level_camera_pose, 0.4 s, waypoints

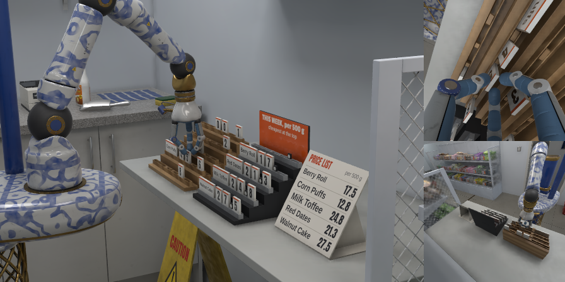R -78 478 1856, 4 100 2, 89 -5 45, 16, tips 0 -15 146, 14 8 146, -14 8 146. Base. Camera 571, -1 24 97, 100 2 0
R481620714504600502589495545016t500500500i500500500m500500500 B500500500

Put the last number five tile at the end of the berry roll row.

R481621714504600503589495544006t500502500i494497500m503498500
